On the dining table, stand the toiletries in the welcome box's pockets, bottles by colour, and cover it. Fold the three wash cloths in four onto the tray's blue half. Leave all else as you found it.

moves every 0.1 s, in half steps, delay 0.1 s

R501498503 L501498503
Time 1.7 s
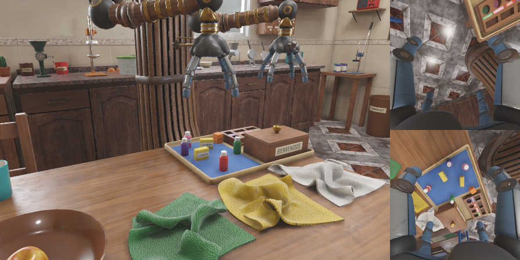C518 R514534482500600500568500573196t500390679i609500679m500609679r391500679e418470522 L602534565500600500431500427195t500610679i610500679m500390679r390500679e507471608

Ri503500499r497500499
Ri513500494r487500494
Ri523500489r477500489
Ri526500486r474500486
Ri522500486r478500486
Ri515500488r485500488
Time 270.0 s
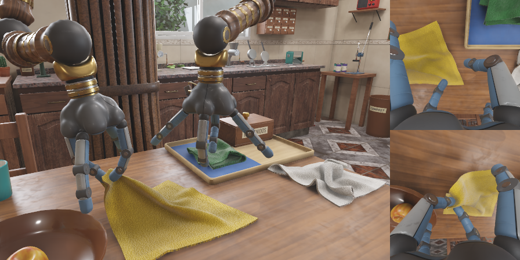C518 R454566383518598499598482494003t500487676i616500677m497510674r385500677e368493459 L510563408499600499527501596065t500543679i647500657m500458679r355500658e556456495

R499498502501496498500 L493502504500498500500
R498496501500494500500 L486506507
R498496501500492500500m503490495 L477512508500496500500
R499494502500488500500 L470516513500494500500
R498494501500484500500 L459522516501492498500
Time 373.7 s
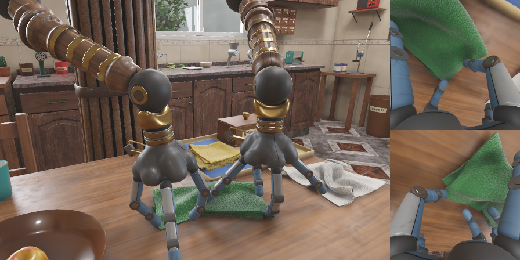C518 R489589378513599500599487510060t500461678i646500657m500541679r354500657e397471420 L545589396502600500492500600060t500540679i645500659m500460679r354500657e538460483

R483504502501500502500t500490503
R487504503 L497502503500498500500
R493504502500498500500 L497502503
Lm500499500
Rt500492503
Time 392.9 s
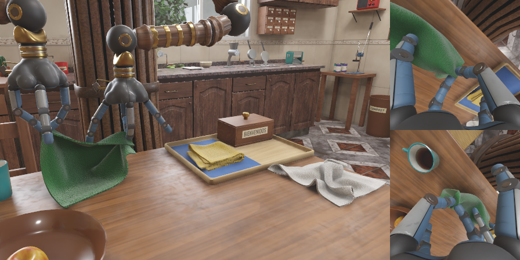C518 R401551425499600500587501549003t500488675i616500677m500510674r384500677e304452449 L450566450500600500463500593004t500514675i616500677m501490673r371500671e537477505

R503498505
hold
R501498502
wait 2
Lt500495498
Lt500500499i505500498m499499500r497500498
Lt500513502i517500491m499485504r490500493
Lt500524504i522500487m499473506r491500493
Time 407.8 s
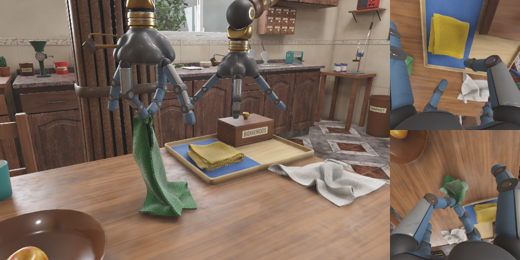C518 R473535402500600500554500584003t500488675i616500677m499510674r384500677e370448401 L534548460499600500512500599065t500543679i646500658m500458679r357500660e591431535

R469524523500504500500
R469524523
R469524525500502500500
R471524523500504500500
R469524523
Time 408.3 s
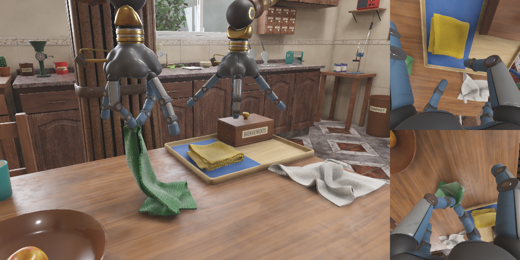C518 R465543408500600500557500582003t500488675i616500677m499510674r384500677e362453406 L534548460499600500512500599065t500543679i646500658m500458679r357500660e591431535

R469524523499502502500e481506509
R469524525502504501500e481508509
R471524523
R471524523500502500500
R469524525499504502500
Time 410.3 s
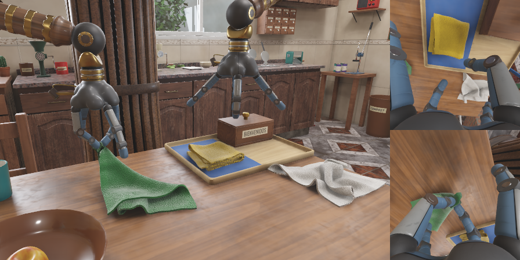C518 R433565432500600500567500574003t500488675i616500677m499510674r384500677e335459423 L534548460499600500512500599065t500543679i646500658m500458679r357500660e591431535

R477512517500502500500
R484506512
R489504510499502502500
R493502504
hold
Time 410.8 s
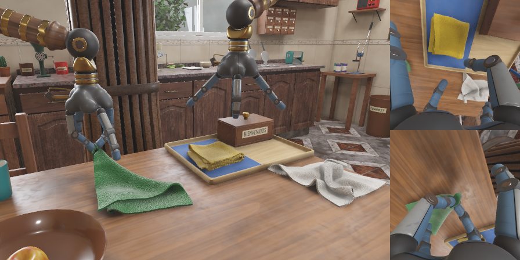C518 R428568436500600500569500572003t500488675i616500677m499510674r384500677e332459425 L534548460499600500512500599065t500543679i646500658m500458679r357500660e591431535

hold
R499498502
hold
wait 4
R499506504 L496500499498502499500t500498500m500502500
R497512505 L495500495498506499500
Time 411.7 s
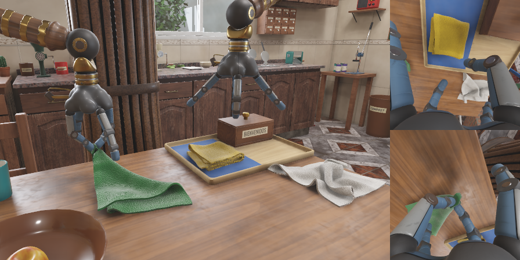C518 R427569436499600500569500572003t500488675i616500677m499510674r384500677e332459425 L534548460500600500512500599065t500543679i646500658m500458679r357500660e591431535

R494520509e499510512 L491500487500508500500
R491530510 L488500482501510498500
R489538511 L485502479501514498500
R487542511 L484502475500516500500
R486540513 L482502473500518500500
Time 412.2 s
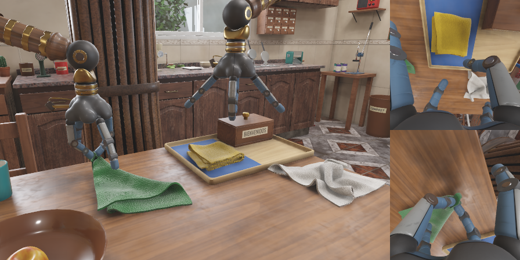C518 R425577439499600500569500572003t500488675i616500677m499510674r384500677e332462428 L531548455500600500522500598061t500541679i646500658m500459679r357500660e589431529

R489534511 L482502474500518500500e490494458
R492524508 L484502475500516500500e490494460
R494514507 L484502475500516500500e489496462
R497506503t500497500i508500496m501501500r493500497 L484502475500516500500
Rt500483503i520500489m501517504r480500489 L484502473498516499500
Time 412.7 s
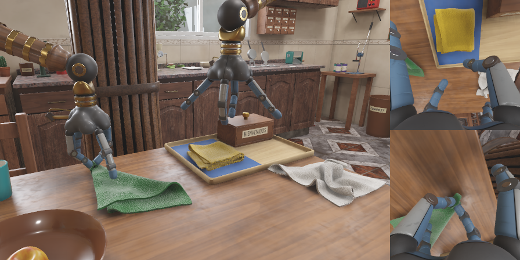C518 R423584441499600500569500572003t500488675i616500677m499510674r384500677e332464430 L526549447500600500538500593061t500541679i646500658m500459679r357500660e587430518

R498498499t500477503i522500487m501528505r478500486 L484502473498518499500
R496496499t500477503i520500486m500527505r478500484 L482502474500518500500
R494496498i514500489r486500489 L484502475500516500500
R494496500r492500494 L484502475500516500500
R494496500 L484502475498516499500
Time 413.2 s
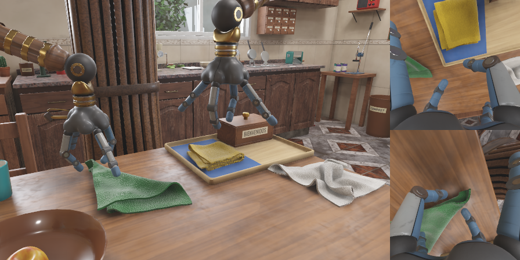C518 R422584440499600500569500572059t500461679i644500659m500539679r355500658e331464430 L522551439500600500554500584061t500541679i646500658m500459679r357500660e582430507

R494496498 L484502475498516499500
R494496498 L484502475500518500500
R496496499t500499500m500501500 L484502473500518500500e481494462
R498494499 L484502475500516500500e481494464
R500490500 L484502475500516500500
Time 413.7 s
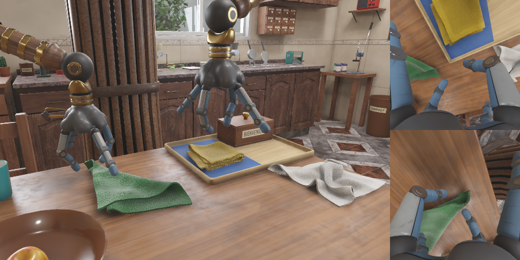C518 R421583439499600500569500572060t500460679i645500658m500540679r354500658e330463430 L518551432500600500566500575061t500541679i646500658m500459679r357500660e578429500

R502484501 L481504476498516499500
R502478499 L483504477498516499500
R502474494 L483504477500516500500
R502472492e493492496 L483506477500516500500
R504470493 L481508476500518500500
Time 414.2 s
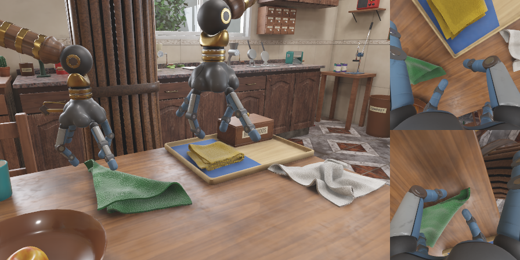C518 R421578438499600500569500572061t500459679i645500658m500540679r354500658e329461428 L513553424500600500577499564061t500541679i646500658m500459679r357500660e573429492

R505470491 L481506476498518499500
R504472485500498500500 L481506478498516499500
R506474477500496500500 L480508480500516500500e476502473
R510480470500494500500 L480510480500516500500e474502472
R512484462500492500500 L483510479498516499500e475506477
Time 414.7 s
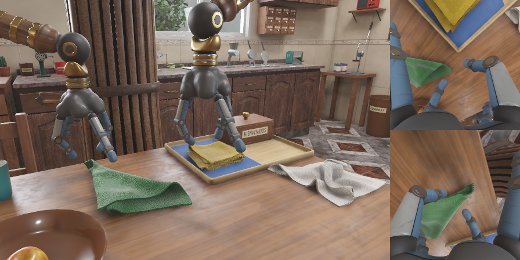C518 R423570433499600500567500574061t500459679i645500658m500540679r354500658e328457426 L507556418501600500587499550061t500541679i646500658m500459679r357500660e567430485

R511486457500490500500 L483510479498518499500e475508479
R512490454499488498500 L480510482499518502500e473506476
R512492456499490498500 L480510482499516502500
R512490456500490500500 L480510482498516499500
R512490456500490500500 L480510482498516499500
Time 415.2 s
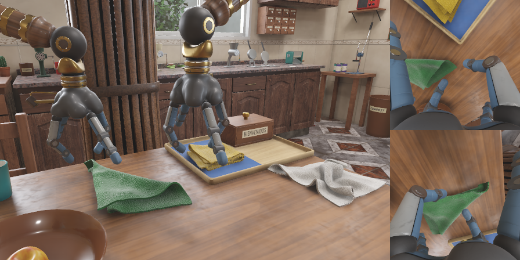C518 R426568420500600500560500580061t500459679i645500658m500540679r354500658e331452419 L502559411500600500594500535061t500541679i646500658m500459679r357500660e560431478

R513490458498490499500 L482510483500516500500
R512490456498490499500 L482512483500516500500
R512490456500490500500 L482512483498516499500
R512492456500490500500 L482510481498518499500
R513492458498490499500 L480510482500518500500
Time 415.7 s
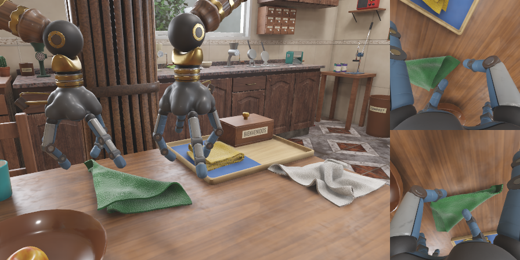C518 R429565407500600501552500586061t500459679i645500658m500540679r354500658e336447412 L497563406501600500598499519061t500541679i646500658m500459679r357500660e552434473

R510492463498490499500 L483508485500514500500
R508492469500492500500 L485506488498512499500
R508494479501494498500 L490504491498508499500e481502487
R504494486 L495502495500504500500e484500490
R502496494 L499500498
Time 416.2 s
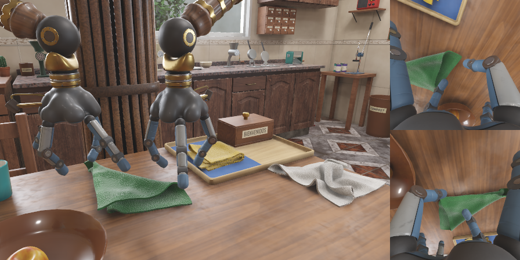C518 R431564398501600501545499589061t500459679i645500658m500540679r354500658e340443407 L493565401501600500600499508061t500541679i646500658m500459679r357500660e546435469

hold
hold
hold
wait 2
L503496505
hold
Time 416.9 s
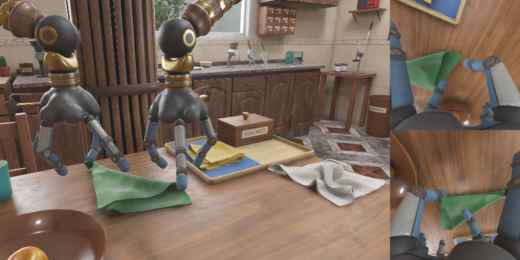C518 R432564397501600500545499589061t500459679i645500658m500540679r354500658e340443407 L492565401501600500600499508061t500541679i646500658m500459679r357500660e545435469

hold
hold
L498506501t500499500m500501500
L494514500498502501500
L490522499
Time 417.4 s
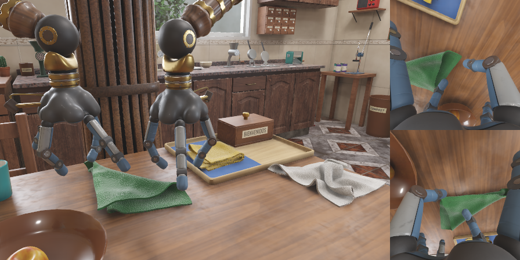C518 R432564397501600500545499589061t500459679i645500658m500540679r354500658e340443407 L492567401500600500600500507060t500540679i646500658m500460679r357500660e544436469

L486530498
L480540497500500500500
L480546497
L480550499e450532493
L484548498e452530495
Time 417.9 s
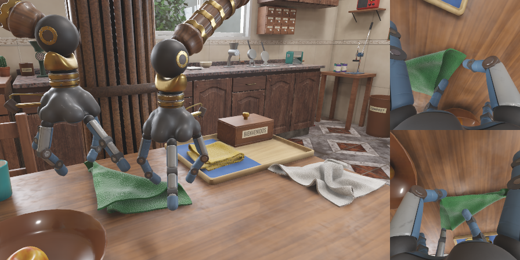C518 R432564397501600500545499589061t500459679i645500658m500540679r354500658e340443407 L487577400500600500600500507059t500540679i646500658m500460679r357500660e537443468

L490538499e459528499
L496528501e468522502
L498522501e475518502
L498518501
L499512502
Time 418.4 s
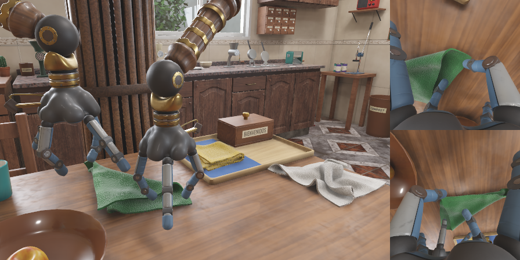C518 R432564397501600500545499589061t500459679i645500658m500540679r354500658e340443407 L485587399500600500600500507059t500540679i646500658m500460679r357500660e528449468

L499506502
L501502502
hold
hold
hold
L499500504
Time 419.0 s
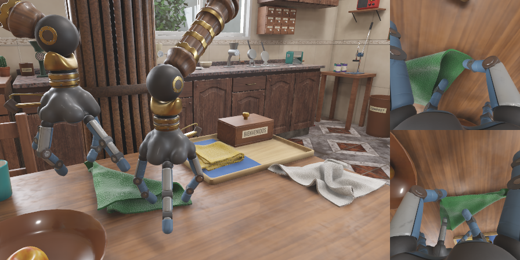C518 R432564397501600500545499589061t500459679i645500658m500540679r354500658e340443407 L485588399500600500600500507059t500540679i646500658m500460679r357500660e526451468

L499508504
L499510502
L501508502
hold
L501504504t500501500m499499500
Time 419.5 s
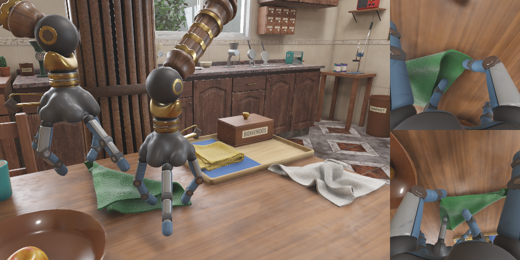C518 R431564397501600500545499589061t500459679i645500658m500540679r354500658e340443407 L485590398500600500600500507059t500539679i646500658m501461679r357500660e524452469

L501504504
hold
L501502504m499499501
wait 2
L501502504499500502500m499500500r497500498
L501504504t500497499i499500501m499505499r499500499
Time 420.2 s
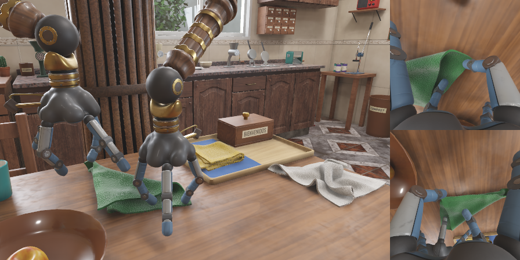C518 R432564397501600500545499589061t500459679i645500658m500540679r354500658e340443407 L485590398500600500600500507059t500539679i646500658m501461678r357500660e524452469

Lt500493498i494500505m500509497r503500503
Li490500508m500509497r508500506
Lt500495499m500507498
Lt500497499i492500506m500505499r508500506
Lt500497499i492500506r508500506
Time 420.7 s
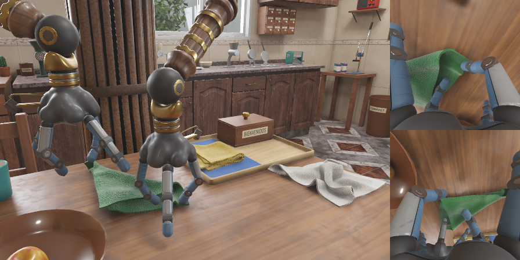C518 R432564397501600500545499589061t500459679i645500658m500540679r354500658e340443407 L485590398500600500600500507044t500533677i638500664m500469676r362500664e524452469

L501502504i492500505m500503500r508500505
L501502504t500498500i492500505r508500505
L499502504i493500505m500502500r508500505
Li492500505r508500505
Lt500501502i496500502m500499501r507500504
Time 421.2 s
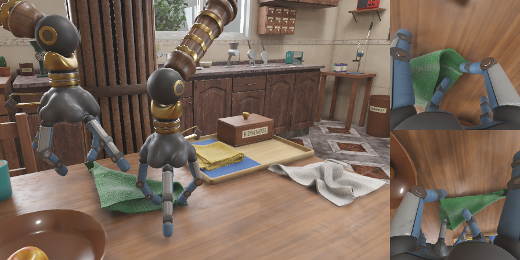C518 R432564397501600500545499589061t500459679i645500658m500540679r354500658e340443407 L485591399500600500600500507037t500529675i627500672m500473675r373500672e524452469

L501504504t500502502i504500497m500497502r502500501
Lt500503502i506500496m500496502r497500498
Lt500500501i503500498m500501500r494500497
Lt500499500i498500501m500503499r500500499
L499502504t500498500i495500502m500504499r503500501
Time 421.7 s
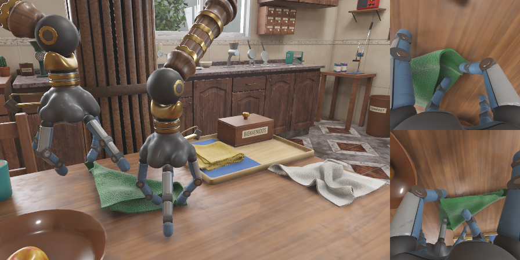C518 R432564397501600500545499589061t500459679i645500658m500540679r354500658e340443407 L485590399500600500600500507036t500528676i627500672m500472676r376500673e524452469

Li494500503r504500502
Lt500498500i494500503r506500503
L501502504i494500503m500502499
L501504504i495500502r505500502
Lm500502500
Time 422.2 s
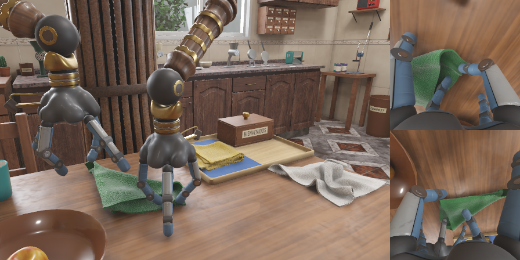C518 R432564397501600500545499589061t500459679i645500658m500540679r354500658e340443407 L485591399500600500600500507028t500525675i617500676m500476674r383500677e524453469

L499502504t500500501i498500501
hold
Lt500499501m500502500
hold
Lt500499500
Lt500499500m500502499
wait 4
L499504504t500497499i501500499m500506498r499500500
Lt500496499m500508497
Li500501500
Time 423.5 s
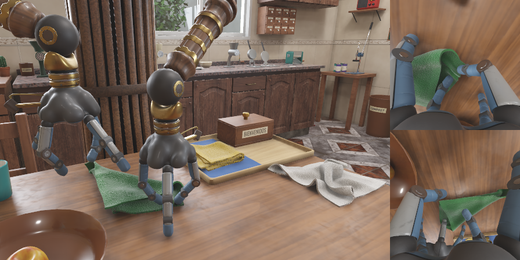C518 R432564397501600500545499589061t500459679i645500658m500540679r354500658e340443407 L485591399500600500600500507018t500520674i616500677m501482673r383500677e524453469

Lt500497500m499505498r501500500
Lt500498500i499500501m500503499
Lm500503499
Lt500498500m500503499
L501502504m500504499
hold
Lt500498500
L499504502m500505498
hold
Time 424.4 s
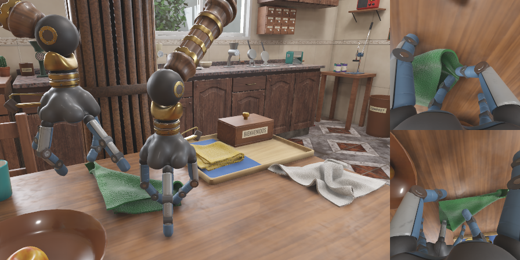C518 R432564397501600500545499589061t500459679i645500658m500540679r354500658e340443407 L485591399500600500600500507007t500515673i616500677m500487672r384500677e524453469

L499502504t500498500
hold
Lt500497499
Lm499506497
hold
R499498502500498500500t500501500
R499498502500494500500 L499502504499500504500
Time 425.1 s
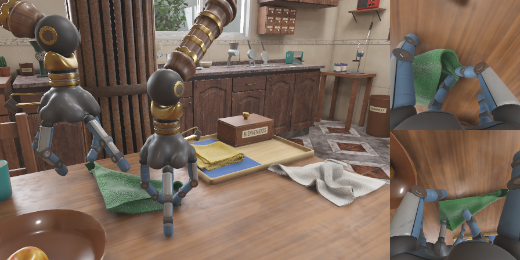C518 R432564397501600500545499589061t500459679i645500658m500540679r354500658e340443407 L485591399500600500600500507007t500514674i616500677m500488673r384500677e524453469

R498500501502488501500 L501502504498498506500
R496502501502484501500 L501500504498494508500t500497499
R493502502502480501500 L501500504499492510500
R491504502504476499500 L503498505499492512500
R490504499504472499500 L503498505498492514500t500497499
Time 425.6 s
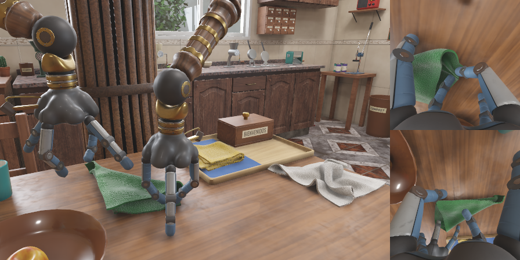C518 R430565397501600503528497596060t500460679i645500658m500540679r354500658e341440405 L485591399493600499599507512006t500514674i616500677m500488673r384500677e528454472

R492504500504472499500 L501498504498492516500m500507497
R493506502506472500500 L503496505498492514500
R494506500506472500500 L503494505498492514500t500496498
R492506500504472501500 L503494505496492514500m499508496
R496508501504472501500 L503494503497492512500
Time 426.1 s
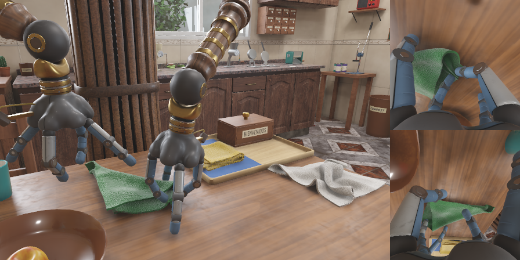C518 R428567396500600508504492600060t500460679i645500658m500540679r354500658e343436402 L485590399481598496596519518006t500513674i616500677m501488674r384500677e533456476

R502512501504472499500 L501496502498494508500
R506518500506474502500 L501498504498496506500
R511520499508474502500 L501498504
R519520499508472502500
R523518500506472502500 Lt500496498
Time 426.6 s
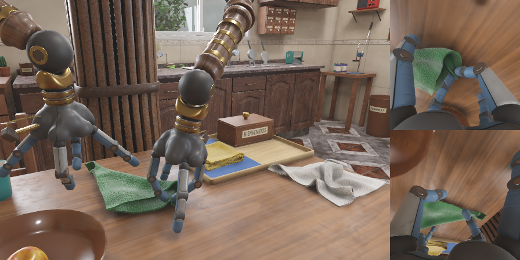C518 R429572396496599513477486596060t500460679i645500658m500540679r354500658e350436399 L486589399476597494594525522006t500513674i616500677m501488674r384500677e536458479

R525516500505474503500
R525514500505474503500
R525512500506472502500 Lm499508495
R525512500504476501500
R526512503504484501500
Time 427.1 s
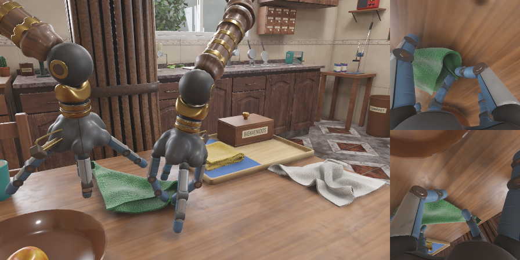C518 R436576395490598517453480586060t500460679i645500658m500540679r354500658e363438397 L486589399476597494594525522005t500513674i616500677m501488674r384500677e536457479

R526512505502490501500
R526512503
R524510502
R522506504
R518504503
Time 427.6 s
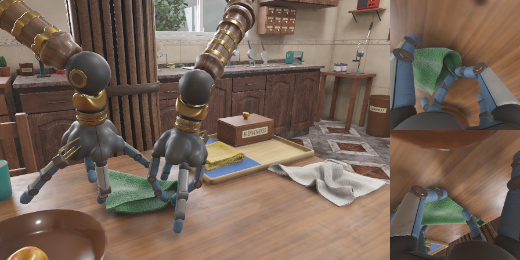C518 R442580396488598518448478582060t500460679i645500658m500540679r354500658e373442397 L486589399476597494594525522005t500513674i616500677m501488674r384500677e536457479

R512502503
R506502502
hold
R501498502
Re513498497
